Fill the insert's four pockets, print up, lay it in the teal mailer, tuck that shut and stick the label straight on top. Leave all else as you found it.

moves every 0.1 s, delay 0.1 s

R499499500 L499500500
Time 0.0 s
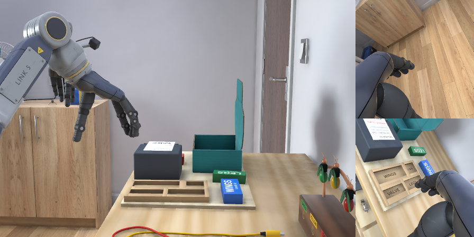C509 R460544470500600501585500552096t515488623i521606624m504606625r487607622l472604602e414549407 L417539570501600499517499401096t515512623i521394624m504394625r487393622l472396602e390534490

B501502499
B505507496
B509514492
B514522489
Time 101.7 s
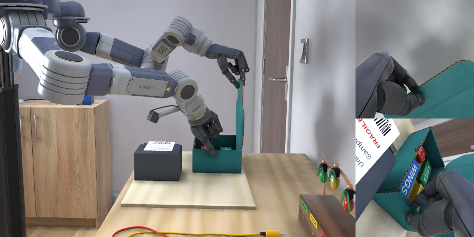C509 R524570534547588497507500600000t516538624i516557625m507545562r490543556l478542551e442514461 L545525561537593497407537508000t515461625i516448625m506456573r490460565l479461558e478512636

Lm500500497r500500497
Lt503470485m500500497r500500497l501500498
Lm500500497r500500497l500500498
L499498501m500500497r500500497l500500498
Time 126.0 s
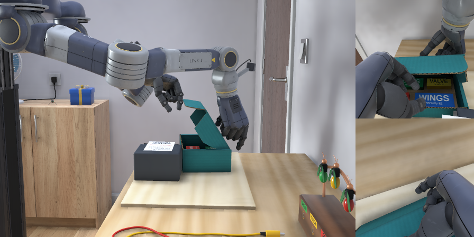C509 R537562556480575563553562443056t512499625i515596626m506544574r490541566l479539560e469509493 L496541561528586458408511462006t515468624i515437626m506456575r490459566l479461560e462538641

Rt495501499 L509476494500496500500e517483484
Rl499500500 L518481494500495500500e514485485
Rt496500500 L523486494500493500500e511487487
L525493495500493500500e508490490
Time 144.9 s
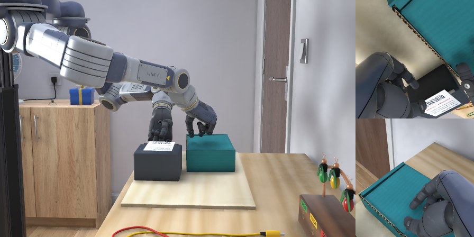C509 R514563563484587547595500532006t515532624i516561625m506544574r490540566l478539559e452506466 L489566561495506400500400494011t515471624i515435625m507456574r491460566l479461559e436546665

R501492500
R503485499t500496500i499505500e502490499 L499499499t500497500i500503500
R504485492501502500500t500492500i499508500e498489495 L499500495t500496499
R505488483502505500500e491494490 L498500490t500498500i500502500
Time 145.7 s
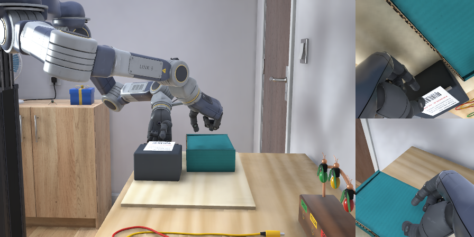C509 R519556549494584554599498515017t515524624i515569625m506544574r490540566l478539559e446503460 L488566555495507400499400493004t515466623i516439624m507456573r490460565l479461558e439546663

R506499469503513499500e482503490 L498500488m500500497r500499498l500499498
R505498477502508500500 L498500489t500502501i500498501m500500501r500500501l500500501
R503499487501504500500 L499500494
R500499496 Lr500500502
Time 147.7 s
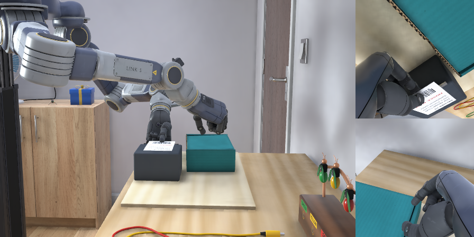C509 R523555536504582558600497498018t515524624i515569625m506544574r490540566l478539559e436505455 L488567549495508400499400492000t515461625i517450625m506456569r490459561l478460555e443546659

L499495506
L500492509
L500488510
L500486509
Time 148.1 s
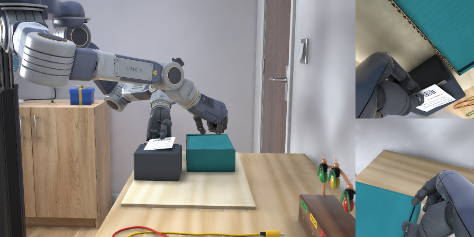C509 R523555536504582558600497498018t515524624i515569625m506544574r490540566l478539559e436505455 L488564552495508400499400492000t515461625i517449625m506456569r490459561l478460555e442545660

L500484508e504493507
L502480507e507491507
L506480508500499500500e508490505
L515486511500499499500e509490504
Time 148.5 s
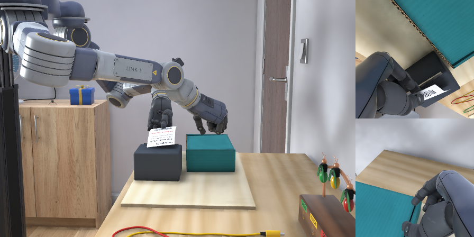C509 R523555536504582558600497498018t515524624i515569625m506544574r490540566l478539559e436505455 L489556555496508400499400492000t515461625i517449625m506456569r490459561l478460555e444543663

L525493516500499499500
L530497518501499499500
L532499518501498499500
L532500518501498499500
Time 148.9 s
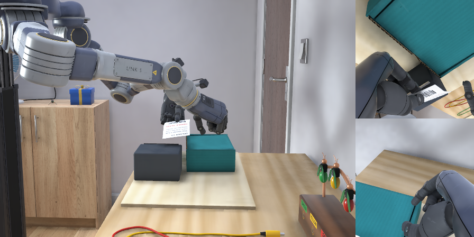C509 R523555536504582558600497498018t515524624i515569625m506544574r490540566l478539559e436505455 L501554562498509400498400491000t515461625i517450625m506456569r490459561l478460555e447538665

L531500519
L531500519501498499500e512488500
L531500518501498498500e513488500
L527499515501498498500
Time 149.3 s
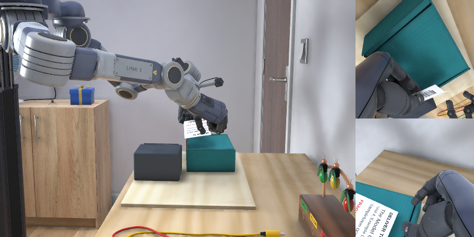C509 R523555536504582558600497498018t515524624i515569625m506544574r490540566l478539559e436505455 L516554570500510401497401490000t515461625i517450625m506456569r490459561l478460555e452534665

L520499512
L509499506
L502499502
hold
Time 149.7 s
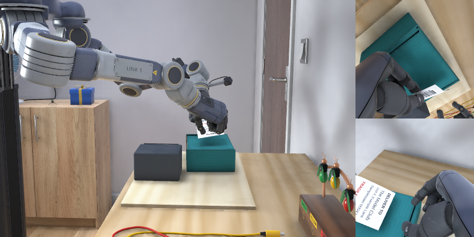C509 R523555536504582558600497498018t515524624i515569625m506544574r490540566l478539559e436505454 L523554575502511401496401489000t515461625i517449625m506456569r490459561l478460555e455532664

hold
L499506499502499505500
R499501502 L500512498504498510500
R500504509 L500512498507498509500
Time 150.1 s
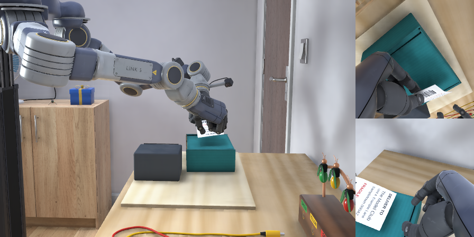C509 R523555536504582558600497498018t515524624i515569625m506544574r490540566l478539559e436505454 L523556574502513401502401487000t515461625i517449625m506456569r490459561l478460555e456531664

R500506518 L500509499509499507500
R500508525 L500506501512499504500
R500510527e516512514 L499504502515499501500
R500510522 L499503502515499500500
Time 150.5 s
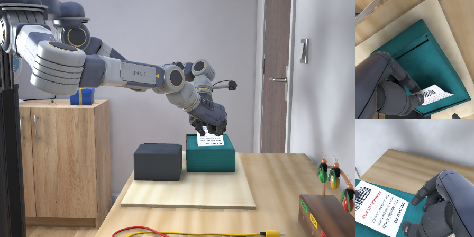C509 R523558545504582558600497498018t515524624i515569625m506544574r490540566l478539559e440509458 L524561574502529404511405471000t515461625i517449625m506456569r490459561l478460555e461527661

R499510516 L499503501513500500500
R499510510 L499502500507500499500
R500511506
R499511505 L499499501t502492498l501500499
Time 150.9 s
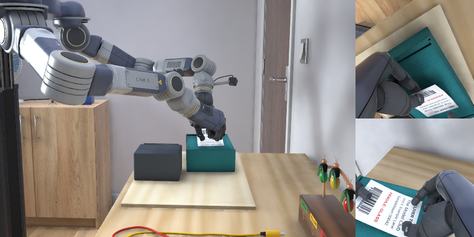C509 R523563551504582558600497498018t515524624i515569625m506544574r490540566l478539559e443514462 L524562575503543410510410458000t515461625i517449625m506456569r490459561l478460555e466521660

R499509504499500500500 L499499501500500500500
R499505502
R499503501 Lt501495498i500502499
R499498505 Lt500498500i500501500
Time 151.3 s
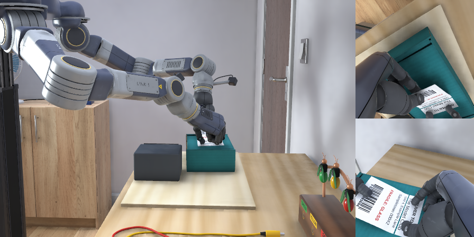C509 R523566552504582557600497498017t516524624i515569625m506544574r490540566l478539559e444516464 L524562575503543410510410457000t515460625i517449625m506456569r490459561l479460555e466521660

R499492510 Lt500501500i500499500
R500490519e511500509 Lt500502500i500497501
R499493524e514502513 L499499500501500500500t500503500i499496501
R499500520e510506512 L498499499503500500500t500504500i499494501
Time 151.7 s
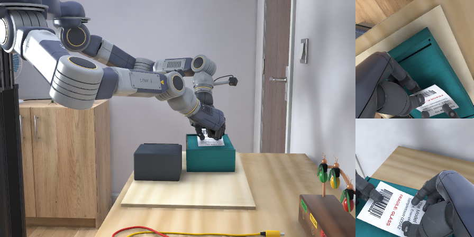C509 R524563559504582557600497498018t515524624i515569625m506544574r490540566l478539559e448517467 L524562575503543410511410457000t515463625i517448626m506456569r490459561l479460555e466521660

R499507510e505507508 L498500497505500500500t500508499i498486499m500500503r500500502l500500502
R500509504e501507505 L499500496507500500500t500506499i498484498m500500504l500500503e509489494
R499510502e500506504 L499500496507499500500i498485497m500500504r500500502e509489493
R499507500 L499500498t500501500i499491498r500500502l500500502e505494496
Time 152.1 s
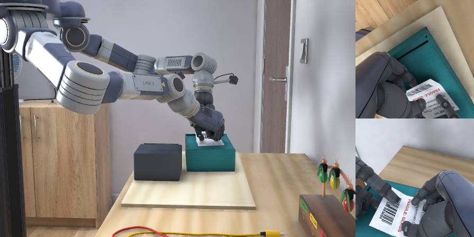C509 R524566562504582557600497498018t516524624i515569625m506544574r490540566l478539559e449520470 L524563574503551414511414450009t515469624i515435625m506456572r490459563l479460557e468518658

L499501500501500500500m500500502r500500502
Rt498500500 Li499495500
Li499496501r500501502l500501501
Li499497502
Rt497500500 L499502503
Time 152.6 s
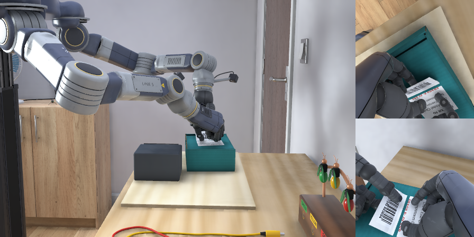C509 R524566562504582558600496498018t516524624i516569625m506544574r490540566l478539559e449520470 L524562573503552415510415448010t515470624i515434623m506456574r490459565l478460559e470516657

Rt498503500i499498500 L499501504i499498502
Rt499504499i500497499m500500497r500500498l501500498 L499500506i499498502
Rr500500497 L499499508i499499502
Rm500500497r500500497l500500497 L499498512499500500500
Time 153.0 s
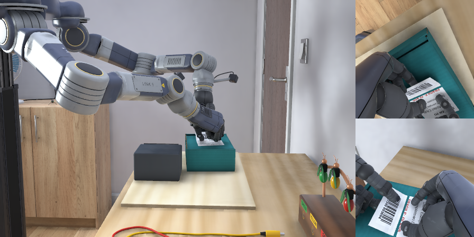C509 R524566562504582558600496498016t517525624i516568625m507544573r490540565l479539558e449520470 L524563574503552415511415448009t515470624i515434626m506456574r490460566l478461559e469516658

Ri500498500m500500497r500500497 L499497518498500500500i499500500
L500496520498500500500i500501500
Rm500500498r500501498l500501499 L500496517498501500500i500503499
L500497512
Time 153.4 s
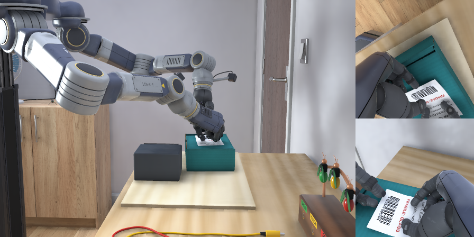C509 R524566563504582557600496498013t517527623i516566624m507544569r490540561l478539556e449520470 L524561582503550414511414450009t515470624i515435626m506456574r490460566l478461559e466518663

L499499506499500500500i500502499
hold
hold
R498499504 L497495506504503498500t501503500i500496500
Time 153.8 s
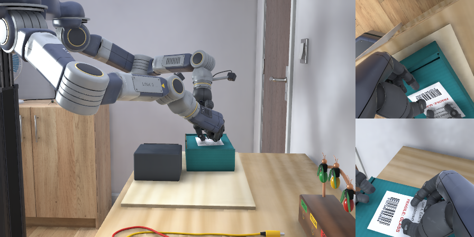C509 R524566562505582557600496498013t517527623i516566624m507544569r490541561l478540555e449520470 L524561584503549413511413451008t515470624i515437625m506456574r490460566l478461559e465518664

R497494509500499501500 L495490512508507497500t501512500i500488500
R498492517t499501500 L493487514511509495500t500519500i500480500
R498494521t499497501i499503501m500500503r500500503l500500503 L492487513512510494500t500522500i500478500e504480505
R498499520 L493489512511511493500e504481504
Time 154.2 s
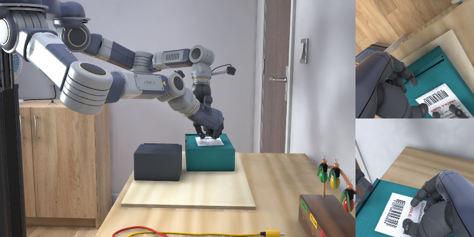C509 R524564567503582557600497499012t516528623i516566624m507544568r490541561l478540555e451520472 L522558588498558419502419442025t515481625i515425626m506456574r490460566l478461559e465513666

R499503515l500500502 L494490511511511492500e502483505
R500507508i500501500m500500502r500500502l500500501 L494491510511510492500e501485505
R500508503t500499500m500500502 L493492509510510492500e500486505
Rr500500502 L494492509509511491500
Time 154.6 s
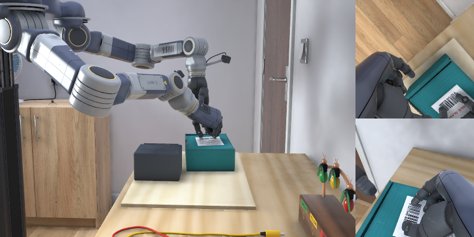C509 R524566573503582558600497498017t515525624i515569625m507544572r490541564l478540558e454522477 L519554595493573432480432429047t515496625i515411625m506456574r490460566l478461559e466504669

R498503500499499500500m499500502l501499501 L494492509509511490500
R498496498r500499501 L494493509508510489500
R497487495500501500500t498494500i499506500m500500501 L494494509508510489500
R493480484500503500500t499486500i499514500e494490486 L494493509507511489500
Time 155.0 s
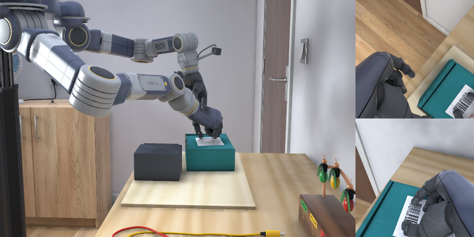C509 R523565573503582557600497499017t515524624i515570625m506544574r490540566l479539559e454521476 L517551599495582443459447426048t515496625i515411625m506456574r490460566l478461559e464500673

R488480472499505500500t500481500i500519500e486490478 L493492509506511489500
R483481461499509500500e477495475 L493493509506510488500
R481482455499513501500i500506500e470498473 L493494509505510487500
R480483452499515501500e468499476 L493494510504510487500
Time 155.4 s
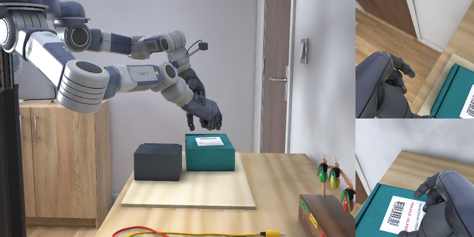C509 R519557562508582556599497490044t515507624i515588625m506544574r490540566l479539559e447519468 L515549603501587451441461429048t515496625i515411625m506456574r490460566l478461559e460498677

R479484452499517502500e467499478 L493494511504511487500
R479484452499517502500e467497480 L493494511503511487500
R479484451498517502500e467495482 L492494512502510487500
R479485451499516502500e466493484 L491494513501510487500
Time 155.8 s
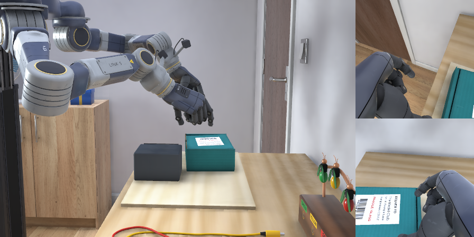C509 R511549540520583551594498466047t515504624i515589626m506544574r490540566l479539559e432518457 L512546608511589456424479439048t515496625i515411625m506456574r490460566l478461559e452496685

R481485454499514501500e466492485 L491493514500510487500
R484488462499510501500e471492489 L491493516500510488500
R488492473499506501500e477493492 L492494515500508490500
R494496486 L495496509500504494500
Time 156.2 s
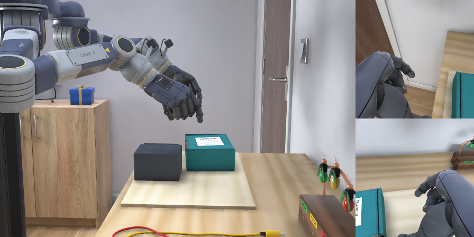C509 R503543520529584545585499447047t515504624i515589626m506544574r490540566l479539559e417516451 L509543614521586454413496451048t515496625i515411625m506456574r490460566l478461559e436498693

R499498495
hold
hold
L498500500
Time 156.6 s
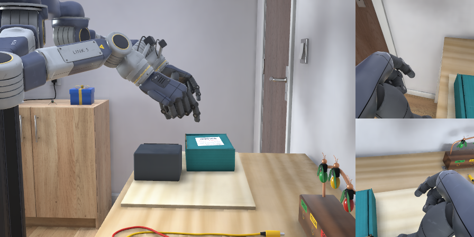C509 R502542516529585544584499445047t515504624i515589626m506544574r490540566l479539559e414514450 L508542616524585453411500455048t515496625i515411625m506456574r490460566l478461559e431499695

hold
hold
R499500500
hold
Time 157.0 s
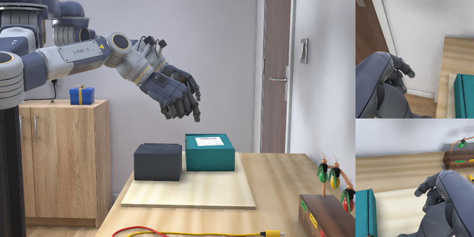C509 R502542516529585544584499445047t515504624i515589626m506544574r490540566l479539559e414514450 L508542616524585453411500455048t515496625i515411625m506456574r490460566l478461559e430499695

hold
hold
hold
hold
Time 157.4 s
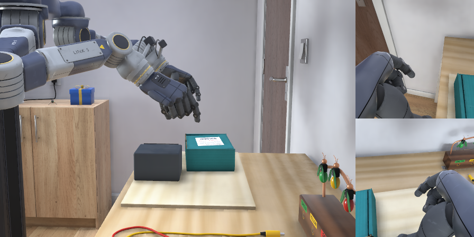C509 R502542516529585544584499445047t515504624i515589626m506544574r490540566l479539559e414514450 L508542616524585453411500455048t515496625i515411625m506456574r490460566l478461559e430499695

hold
hold
hold
hold
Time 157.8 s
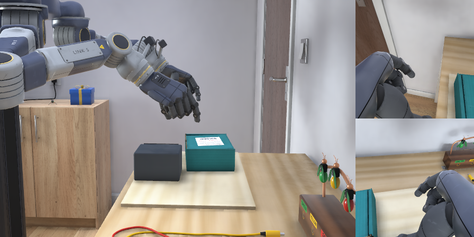C509 R502542516529585544584499445047t515504624i515589626m506544574r490540566l479539559e414514450 L508542616524585453411500455048t515496625i515411625m506456574r490460566l478461559e430499695

done
